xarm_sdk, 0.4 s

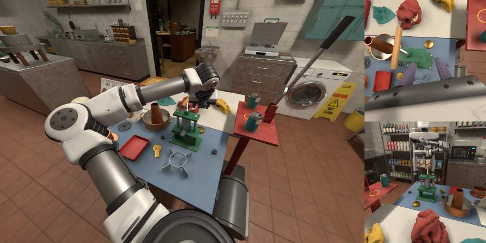R 754 -19 347, 55 -1 -83, 0 -100 1, 50. Base. Head 7 41. Camera 253 10 675, 75 9 -66, 12 -99 0
arm.set_servo_cartesian([754.4, -19.3, 347.3, 179.4, -33.6, 0.0])
arm.set_gripper_position(385)
base.move(0.0, 0.0, 0.0)
head.move(7.0, 41.0)

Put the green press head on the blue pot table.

arm.set_servo_cartesian([782.0, 55.2, 363.6, 179.8, -44.0, -15.5])
